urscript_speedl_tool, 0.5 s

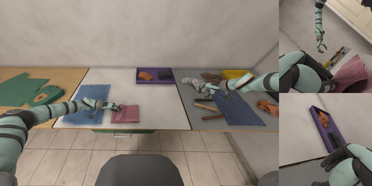R 414 460 392, -1 100 3, -51 -3 86, 32, tips 13 17 104, 17 61 105, 3 62 105. L -143 560 331, 66 75 0, -75 66 -2, 2, tips 13 -31 104, 18 -44 106, 3 -47 107. Base. Head 0 45. Camera 1437, 0 75 66, 100 0 0

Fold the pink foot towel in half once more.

speedl(in_tool([0.000, 0.000, 0.000, 0.00, 0.00, 0.00]), a=5) # right
rq_move(154) # right
set_thumb([0.000, 0.000, 0.000]) # right
set_index([0.000, 0.000, 0.000]) # right
set_middle([0.000, 0.000, 0.000]) # right
speedl(in_tool([0.001, 0.016, 0.005, 0.03, -0.01, 0.00]), a=5) # left
rq_move(255) # left
set_thumb([0.000, 0.000, 0.000]) # left
set_index([0.000, 0.000, 0.000]) # left
set_middle([0.000, 0.000, 0.000]) # left
set_base([0.000, 0.000, 0.000])
set_head([0.00, 0.00])
